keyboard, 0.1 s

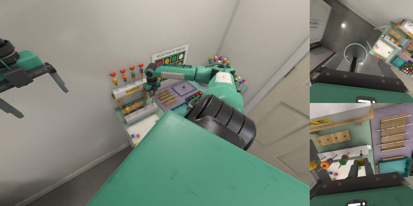R -19 606 607, 0 100 1, 84 0 54, 20. L -323 248 230, 0 100 0, 59 0 80, 110. Camera 775, 0 75 66, 100 0 0

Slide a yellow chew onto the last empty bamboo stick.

R> f13 x2
